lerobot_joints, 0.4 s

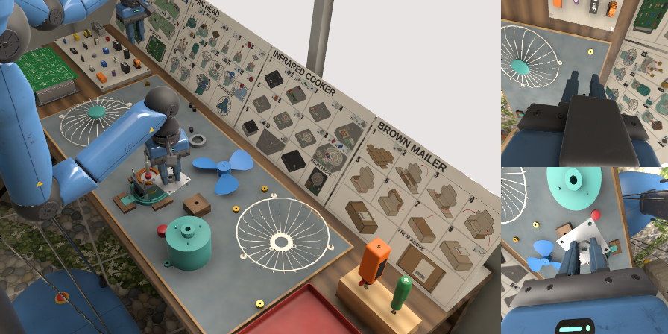R joints -4 -9 120 0 -111 -73, 371 -199 200, 0 -1 -100, -97 23 -1, 21. L joints 19 38 58 0 -95 71, 620 400 211, 0 1 -100, 100 0 0, 24. Torso joints 822. Base. Camera -72 -1022 1131, 46 55 -70, 78 -62 3
{"right_j1.pos": -3.7, "right_j2.pos": -8.7, "right_j3.pos": 120.1, "right_j4.pos": -0.4, "right_j5.pos": -111.1, "right_j6.pos": -73.0, "right_grip.pos": 23, "left_j1.pos": 18.7, "left_j2.pos": 37.5, "left_j3.pos": 57.9, "left_j4.pos": -0.4, "left_j5.pos": -95.4, "left_j6.pos": 71.4, "left_grip.pos": 26, "t1.pos": 822.2, "forward.pos": 0.0, "left.pos": 0.0, "turn_left.pos": 0.0}

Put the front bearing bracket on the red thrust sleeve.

{"right_j1.pos": -20.8, "right_j2.pos": -4.5, "right_j3.pos": 119.2, "right_j4.pos": -0.2, "right_j5.pos": -113.2, "right_j6.pos": -50.6, "right_grip.pos": 0, "left_j1.pos": 18.7, "left_j2.pos": 37.5, "left_j3.pos": 58.0, "left_j4.pos": -0.4, "left_j5.pos": -95.4, "left_j6.pos": 71.4, "left_grip.pos": 26, "t1.pos": 822.2, "forward.pos": -0.2, "left.pos": 0.0, "turn_left.pos": 0.0}
